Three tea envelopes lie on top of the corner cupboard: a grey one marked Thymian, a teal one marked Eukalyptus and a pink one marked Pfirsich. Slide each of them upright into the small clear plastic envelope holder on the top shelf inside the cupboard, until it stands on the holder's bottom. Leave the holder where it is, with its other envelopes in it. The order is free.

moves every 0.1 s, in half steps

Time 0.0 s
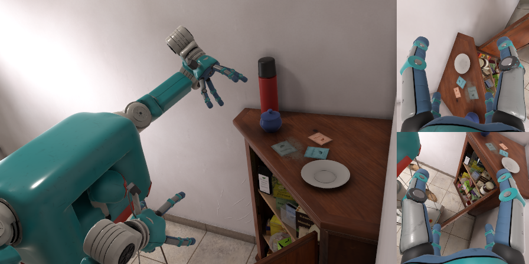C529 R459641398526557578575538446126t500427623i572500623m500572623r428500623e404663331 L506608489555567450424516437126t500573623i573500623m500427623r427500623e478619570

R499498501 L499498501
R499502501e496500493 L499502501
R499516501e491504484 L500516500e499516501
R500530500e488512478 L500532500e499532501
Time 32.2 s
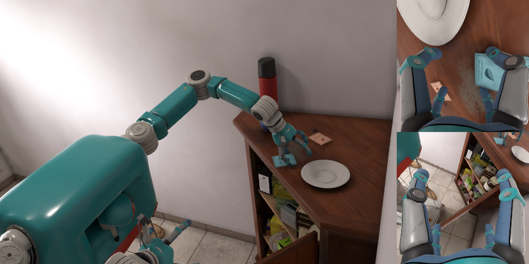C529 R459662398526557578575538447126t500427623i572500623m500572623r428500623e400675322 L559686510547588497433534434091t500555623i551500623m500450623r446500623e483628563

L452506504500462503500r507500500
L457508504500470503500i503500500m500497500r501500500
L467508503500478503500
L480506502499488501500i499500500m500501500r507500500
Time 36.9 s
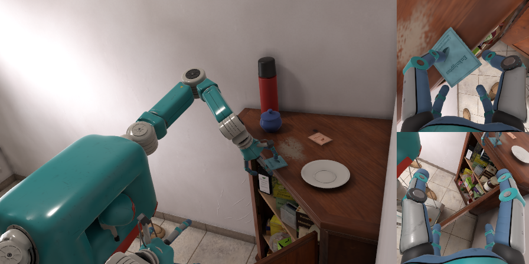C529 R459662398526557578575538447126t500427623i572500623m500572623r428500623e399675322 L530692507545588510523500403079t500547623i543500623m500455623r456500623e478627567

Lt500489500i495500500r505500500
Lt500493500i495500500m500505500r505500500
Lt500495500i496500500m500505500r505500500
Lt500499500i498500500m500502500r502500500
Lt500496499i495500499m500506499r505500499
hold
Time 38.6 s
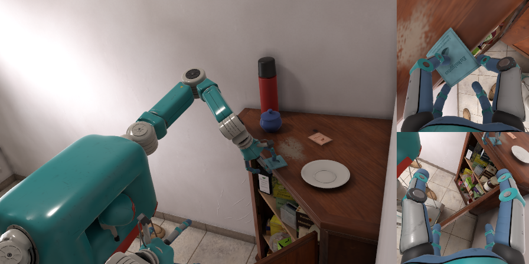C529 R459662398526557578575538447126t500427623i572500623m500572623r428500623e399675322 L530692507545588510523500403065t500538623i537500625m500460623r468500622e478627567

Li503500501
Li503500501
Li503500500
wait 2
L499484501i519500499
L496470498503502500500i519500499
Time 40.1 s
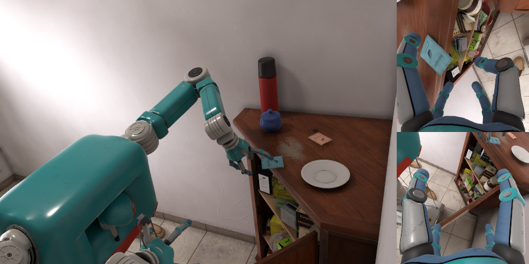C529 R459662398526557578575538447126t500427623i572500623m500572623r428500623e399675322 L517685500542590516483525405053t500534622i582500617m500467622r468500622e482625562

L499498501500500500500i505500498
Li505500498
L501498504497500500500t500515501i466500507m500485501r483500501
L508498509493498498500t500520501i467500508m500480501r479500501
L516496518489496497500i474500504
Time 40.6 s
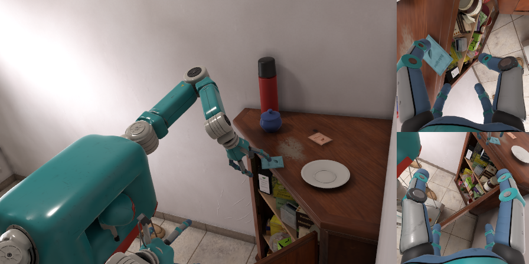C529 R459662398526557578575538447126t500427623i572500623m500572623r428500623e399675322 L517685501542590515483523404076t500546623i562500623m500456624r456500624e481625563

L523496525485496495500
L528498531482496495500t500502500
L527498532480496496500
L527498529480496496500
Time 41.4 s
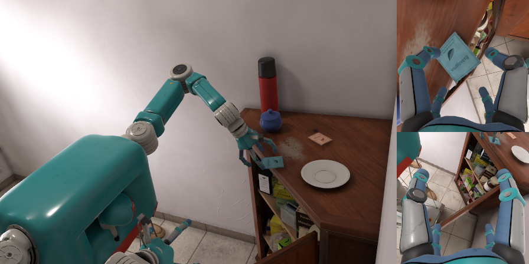C529 R459662398526557578575538447126t500427623i572500623m500572623r428500623e399675322 L528686511546588495489500401093t500553623i553500623m500447623r447500623e466623574

L500512503
L499508501
hold
hold
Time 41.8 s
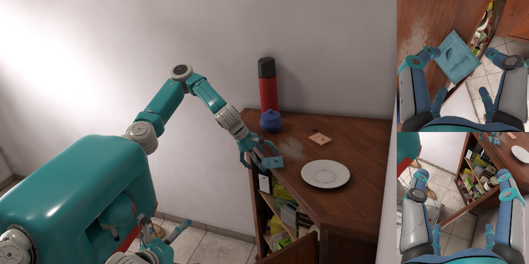C529 R459662398526557578575538447126t500427623i572500623m500572623r428500623e399675322 L528689511547588495490500401093t500553623i553500623m500447623r447500623e467624574

hold
L500504500t500495500i495500500m500505500r505500500
L500510500
L500512500t500499500i498500500m500501500r501500500
L500512500500498500500t500492500i487500500m500512500r512500500
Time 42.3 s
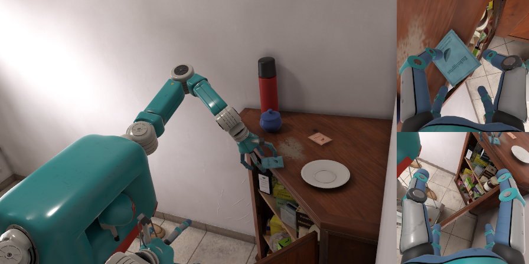C529 R459662398526557578575538447126t500427623i572500623m500572623r428500623e399675322 L528691511547588495490500401085t500549623i550500623m500451623r451500623e467624574

Lt500499500i499500500m500501500r501500500
Lt500495500i489500499m500511499r511500499
L499498501t500503500i504500500m500496500r496500500
hold
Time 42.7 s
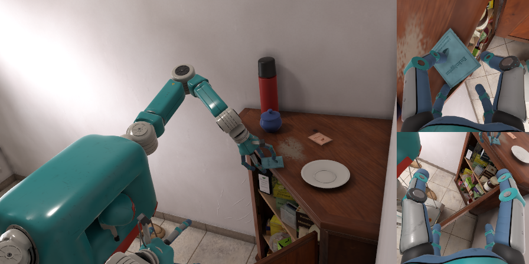C529 R459662398526557578575538447126t500427623i572500623m500572623r428500623e399675322 L528692511546588496491500400074t500545623i542500623m500458623r458500623e468624573

Lm500494500
Lt500495500i495500500m500505500r505500500
Lt500489500i495500500m500510500r510500500
Li495500500m500505500r506500500
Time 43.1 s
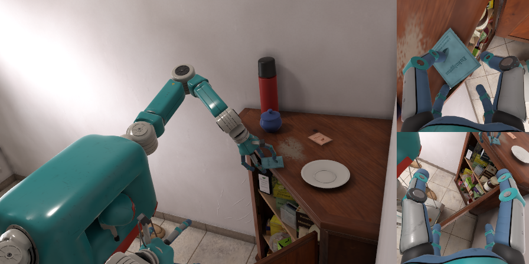C529 R459662398526557578575538447126t500427623i572500623m500572623r428500623e399675322 L528692511546588496491500400072t500543623i543500623m500458623r458500623e468624573

Lt500495500i495500500m500505500r505500500
Lt500501500i495500500m500501500r503500500
Lt500498500i498500500m500503500
Lt500494499i495500499m500507499r506500499
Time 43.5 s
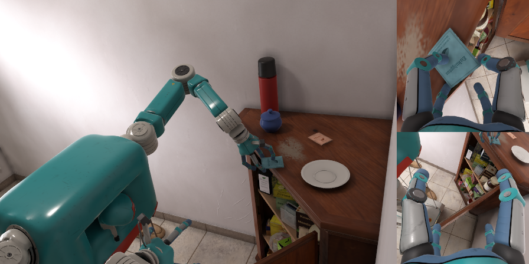C529 R459662398526557578575538447126t500427623i572500623m500572623r428500623e399675322 L528692511546588496491500400066t500539624i539500623m500459624r463500623e468624573

Lm500506499
Lt500493499i495500500m500508499r505500499
Li497500500
hold
Lt500495499i501500500m500507499
Lt500496499i502500500m500506499r499500500
Lt500497499i503500500m500505499r498500500
Li503500500m500504499r497500500
Lt500496499i501500500m500506499r499500500
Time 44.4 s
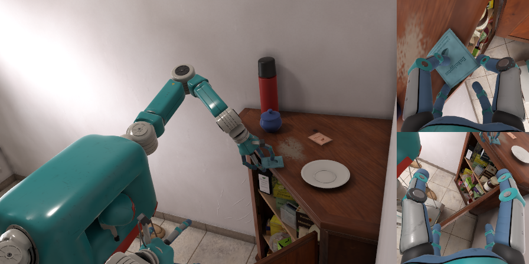C529 R459662398526557578575538447126t500427623i572500623m500572623r428500623e399675322 L528692511546588496491500400065t500538623i536500623m500459623r466500622e468624573

Lt500495499i498500500m500508499r502500500
Li503500501
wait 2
Li503500500
Li503500500
Li503500500
Li503500500
Li503500500
Li503500500
hold
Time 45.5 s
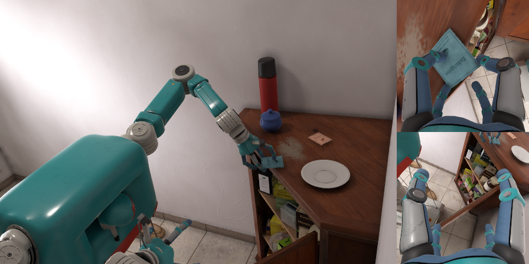C529 R459662398526557578575538447126t500427623i572500623m500572623r428500623e399675322 L528692511546588496490500400065t500538623i544500623m500460623r468500622e468624573

hold
L499484501i519500498
L496470498501504499500i519500498
L482460487508516500500i519500497
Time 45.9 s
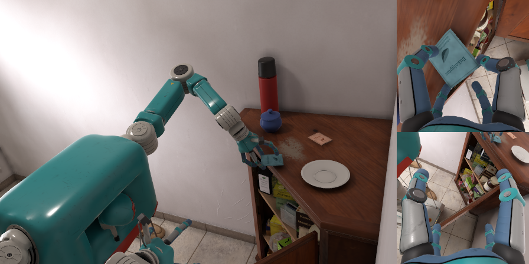C529 R459662398526557578575538447126t500427623i572500623m500572623r428500623e399675322 L528688511547588495488501401065t500538623i559500622m500460623r468500622e467624574

L468462475520528504500i515500497
L459474467527538505500i512500497
L453486464529544508500i509500498
L457498469529544511500
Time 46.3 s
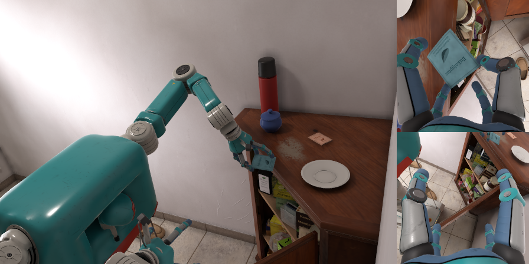C529 R459662398526557578575538447126t500427623i572500623m500572623r428500623e399675322 L519684504542591500460518410065t500538623i573500619m500460623r468500622e470623571

L461508473531542513500
L471518478532542511500
L479528484534540510500
L489540491534540510500e544512462
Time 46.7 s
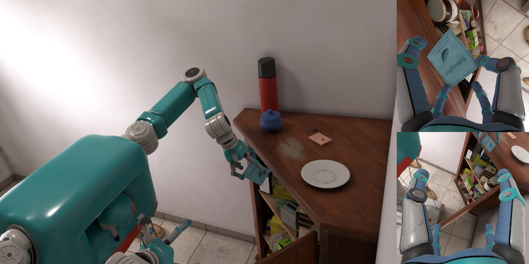C529 R459662398526557578575538447126t500427623i572500623m500572623r428500623e399675322 L514689500536593510433533433065t500538623i575500619m500460623r468500622e479626565

L497550497536540510500e544514462
L506558503537538507500
L511568506538538506500
L515572511537538507500
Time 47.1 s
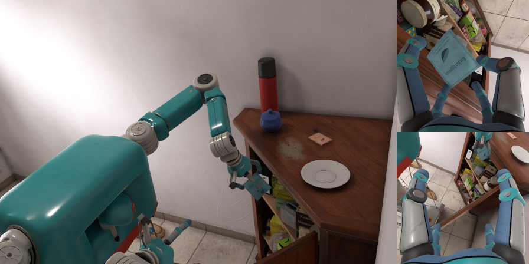C529 R459662398526557578575538446126t500427623i572500623m500572623r428500623e400675322 L515703501535590525416542466065t500538623i575500619m500460623r468500622e489630557

L517572512537538507500
L518570513537538507500
L519570512537538507500
L521566514538538506500
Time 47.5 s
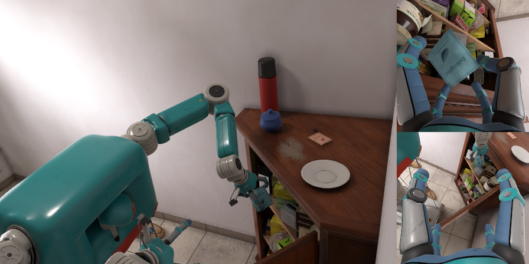C529 R459662398526557578575538446126t500427623i572500623m500572623r428500623e400675322 L519718504539584538409541503065t500538623i575500619m500460623r468500622e496639549

L522564515535538506500
L523564516535540506500
L526562517537538504500e520532460
L528562518538538506500e517536460
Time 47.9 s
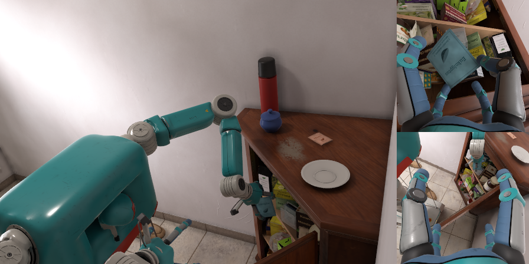C529 R459662398526557578575538446126t500427623i572500623m500572623r428500623e399675322 L525732508549574547414532539065t500538623i575500619m500460623r468500622e500648541

L530560518538538506500e514538462
L530558521538538506500
L535550520537540504500
L540536523535538506500
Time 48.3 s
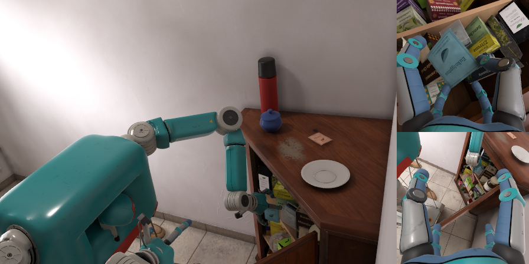C529 R459662398526557578575538447126t500427623i572500623m500572623r428500623e400675322 L533744512560562550429513569065t500538623i575500619m500460623r468500622e503655534

L547528527535536503500
L554520540530524494500
L553518552523512487500
L543510547515504489500
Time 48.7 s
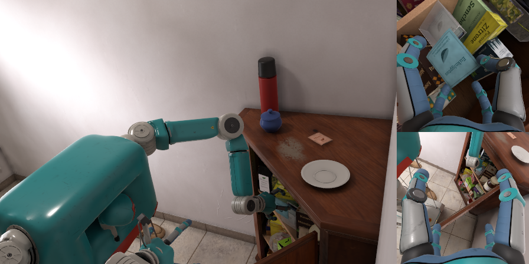C529 R459662398526557578575538447126t500427623i572500623m500572623r428500623e400675322 L544749521570549552440500580065t500538623i575500619m500460623r468500622e503660531

L527502532506500495500
L512496516
L503498506
hold
hold
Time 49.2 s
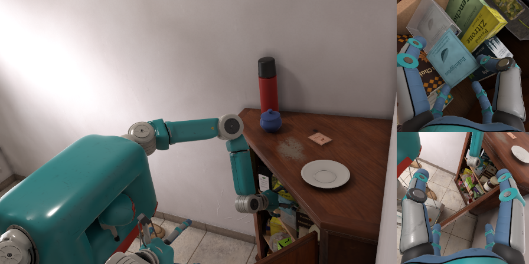C529 R459662398526557578575538447126t500427623i572500623m500572623r428500623e400675322 L547749524571547553440500580065t500538623i575500619m500460623r468500622e503661532

hold
hold
hold
L497496500
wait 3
L503498503
L507498507
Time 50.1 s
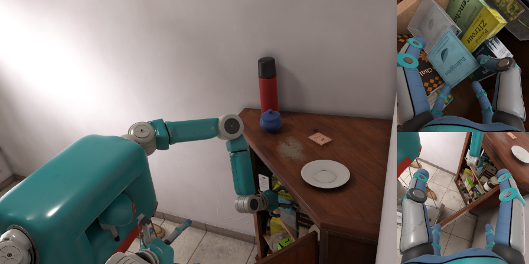C529 R459662398526557578575538447126t500427623i572500623m500572623r428500623e400675322 L547749524571547553440500580065t500538623i575500619m500460623r468500622e503661532

L512498510
L515498513
L516500515
L515502513
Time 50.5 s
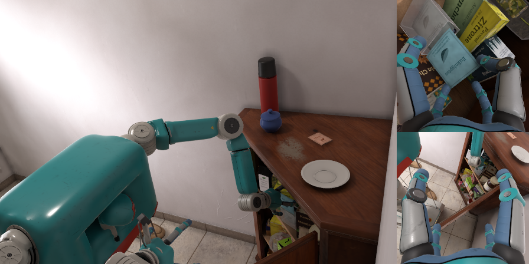C529 R459662398526557578575538447126t500427623i572500623m500572623r428500623e400675322 L550749526571547553440500580065t500538623i575500619m500460623r468500622e503661532

L510506507
L503510503
L500512500
L499512499
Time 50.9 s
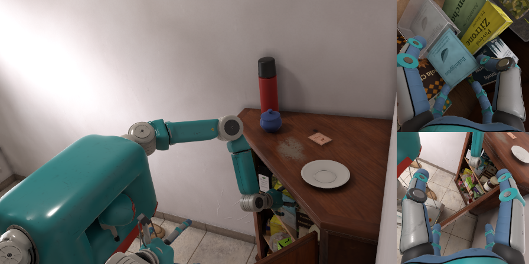C529 R459662398526557578575538447126t500427623i572500623m500572623r428500623e400675322 L552752527571547553440500580065t500538623i575500619m500460623r468500622e503662532

hold
L499500501
hold
hold
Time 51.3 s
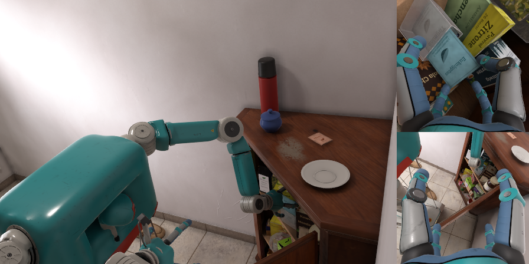C529 R459662398526557578575538447126t500427623i572500623m500572623r428500623e400675322 L552753527571547553440500580065t500538623i575500619m500460623r468500622e502663531

L499504501
L500512500
L500520500
L500526500
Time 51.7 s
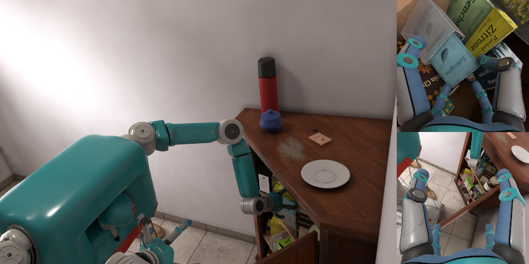C529 R459662398526557578575538447126t500427623i572500623m500572623r428500623e400675322 L552756527571547553440500580065t500538623i575500619m500460623r468500622e502666530

L499528501
L500530503
L501530501
L500528503
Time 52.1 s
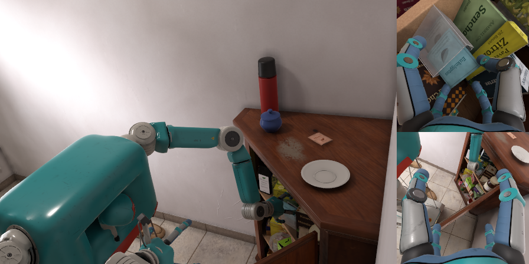C529 R459662398526557578575538447126t500427623i572500623m500572623r428500623e400675322 L552763528571547553440500580065t500538623i575500619m500460623r468500622e501672528

L499520501
L499516501
hold
hold
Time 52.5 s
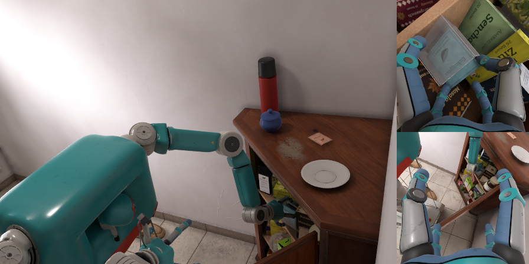C529 R459662398526557578575538447126t500427623i572500623m500572623r428500623e400675322 L552767528571547553440500580065t500538623i575500619m500460623r468500622e500675526

L500496500
hold
Lt500506500i506500498m500499500
Lt500511500m500498500
Lt500513499i506500498m500497499
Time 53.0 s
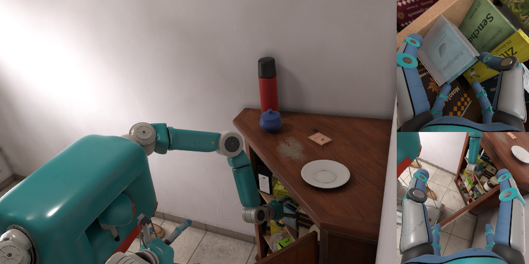C529 R459662398526557578575538447126t500427623i572500623m500572623r428500623e400675322 L552767528571547553440500580073t500545623i580500618m500459623r468500622e500675526

Lt500505500i505500499m500498500
Lt500497500i505500498m500499500
Lt500494500i505500498m500501500
Lt500495500i505500497
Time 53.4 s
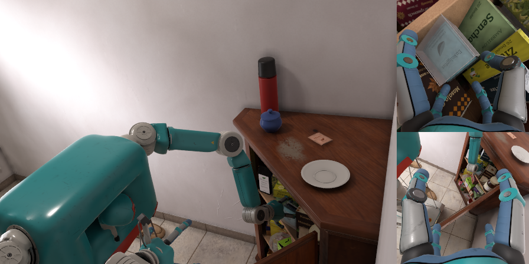C529 R459662398526557578575538447126t500427623i572500623m500572623r428500623e400675322 L552767528571547553440500580074t500545623i586500616m500458623r468500622e500675526

Li504500498
hold
hold
hold
L481476488
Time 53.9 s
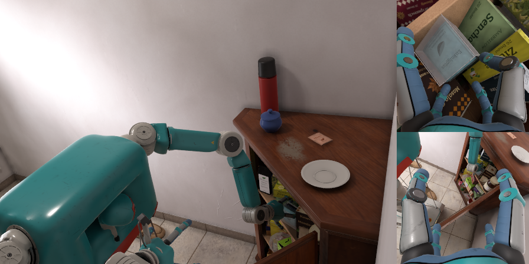C529 R459662398526557578575538447126t500427623i572500623m500572623r428500623e400675322 L552767528571547553440500580071t500543623i589500614m500458623r468500622e500675526

L461454473
L442448458
L435458454
L457474469
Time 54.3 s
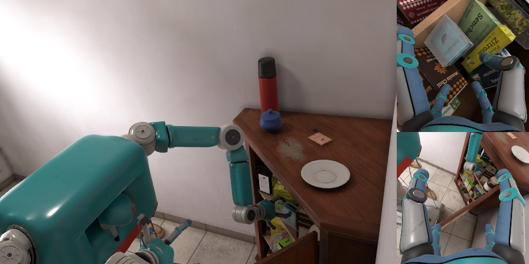C529 R459662398526557578575538447126t500427623i572500623m500572623r428500623e400675322 L541758520571547553440500580071t500543623i589500614m500458623r468500622e502668527

L483490488
L497498500
hold
L497494500t500508500i480500508m500491500r481500500
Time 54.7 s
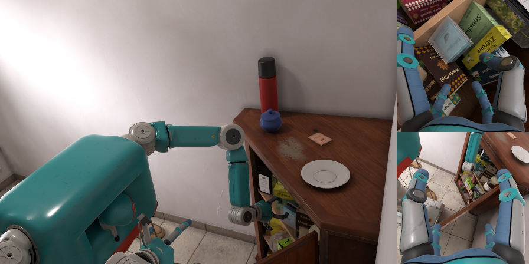C529 R459662398526557578575538447126t500427623i572500623m500572623r428500623e400675322 L539757518571547553440500580071t500543623i589500614m500458623r468500622e503668526

L485478492492492500500t500516500i470500509m500482500r472500501
L471456483479484498500t500519500i481500507m500478500r469500500
L456430473468474497500t500515500m500484500
L442412467462466497500r490500499
